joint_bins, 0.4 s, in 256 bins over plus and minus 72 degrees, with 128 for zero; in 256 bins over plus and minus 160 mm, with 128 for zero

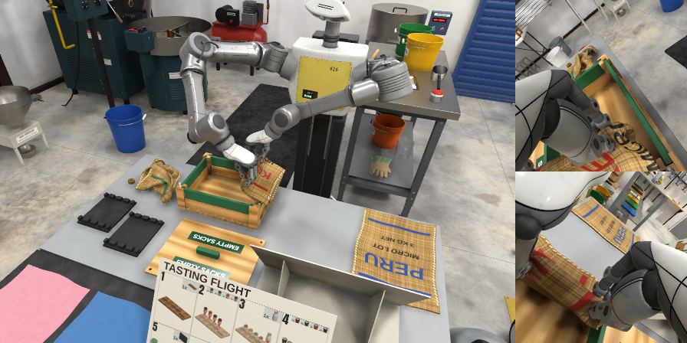R joints 98 56 -123 84 -11 43 85, 644 -148 171, 0 4 -100, -1 100 4, 0, tips 17 42 134, 25 58 136, 5 57 137, -11 51 131. L joints 105 29 -102 111 88 -25 16, 513 -156 171, 0 3 -100, -2 100 3, 3, tips 16 -36 135, 26 -54 136, 6 -56 137, -11 -53 132. Torso joints 715. Base. Camera 1535 186 918, -76 -25 -60, -33 94 2

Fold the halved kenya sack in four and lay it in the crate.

119 133 130 126 129 131 118 0 128 128 128 128 128 128 128 128 128 128 128 128 128 115 126 116 131 127 128 0 128 128 128 128 128 128 128 128 128 128 128 128 128 128 128 128
